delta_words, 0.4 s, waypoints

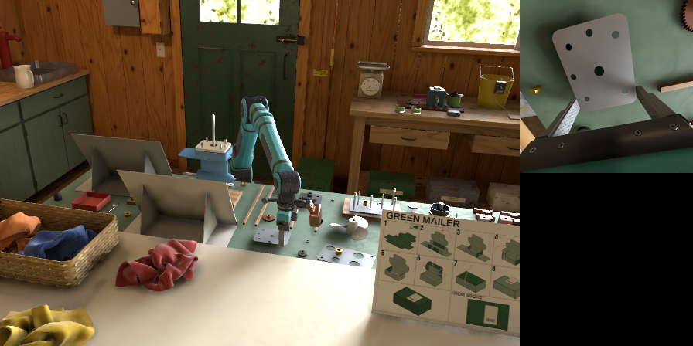R 113 941 1498, 0 100 -1, 24 1 97, 102. Base. Camera 967, 1 41 91, 100 -2 0

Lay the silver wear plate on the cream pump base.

R left 35 up 64 away 44 cw 27 tipright 1 close 9 B500500500
